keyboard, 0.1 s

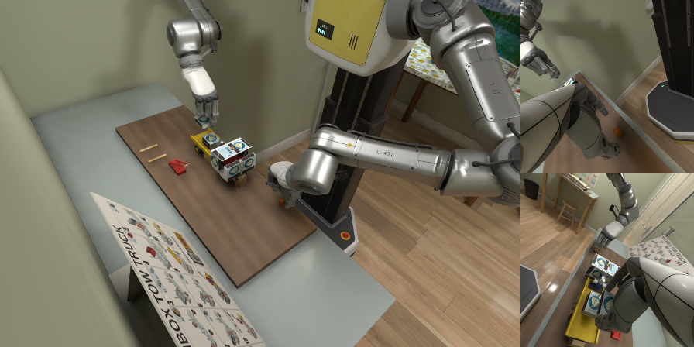R -116 528 755, 0 100 -1, 50 -2 -87, 30, tips 13 16 134, 17 76 135, 7 48 68, -11 46 60. L 107 623 550, -2 100 5, 42 5 -91, 37, tips 13 -14 134, 16 -88 136, 7 -47 80, -11 -43 71. Base. Camera 1535, 5 70 71, 100 -7 0

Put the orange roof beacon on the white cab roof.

R> d3 f6 s1 q1 x15 thumb 1 0 0 L> x1
